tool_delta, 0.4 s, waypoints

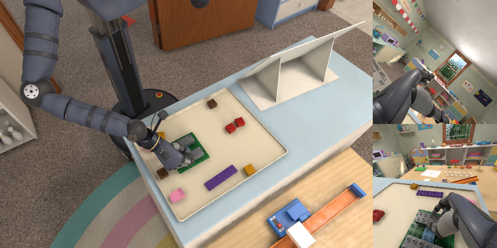R -12 823 402, 56 76 32, 49 1 -87, 9, tips 17 29 124, 17 61 124, 7 44 67, -10 42 58, -22 41 54. L 184 380 789, -23 1 -97, -96 18 22, 96, tips 15 12 123, 21 -106 124, 4 -106 125, -13 -107 122, -28 -104 102. Camera 1662, -2 84 55, 100 3 0

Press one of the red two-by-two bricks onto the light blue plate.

R636472566506500492521t498486500i498516501m499499506r500498508l501499505 L502502499500500500500
